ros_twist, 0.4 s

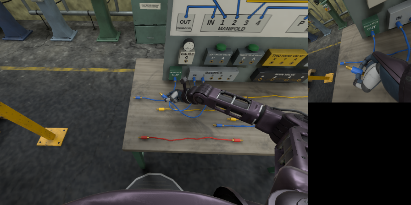R 501 -37 917, -10 86 -50, 83 -21 -52, 4, tips 14 27 90, 16 48 91, 6 38 52, -9 36 47, -18 35 43. Base. Head 2 56. Camera 122 0 1446, 56 2 -83, 3 -100 0

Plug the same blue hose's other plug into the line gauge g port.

twist: {linear: {x: 0.060, y: -0.064, z: 0.055}, angular: {x: 0.11, y: 0.41, z: -0.55}}
gripper: {position: 0.000}
thumb: {thumb_x: 0.000, thumb_y: 0.000, thumb_z: 0.000}
index: {index_x: 0.000, index_y: 0.000, index_z: 0.000}
middle: {middle_x: 0.000, middle_y: 0.000, middle_z: 0.000}
ring: {ring_x: 0.000, ring_y: 0.000, ring_z: 0.000}
little: {little_x: 0.000, little_y: 0.000, little_z: 0.000}
cmd_vel: {linear: {x: 0.000, y: 0.000}, angular: {z: 0.000}}
head: {pan: 0.00, tilt: 0.00}
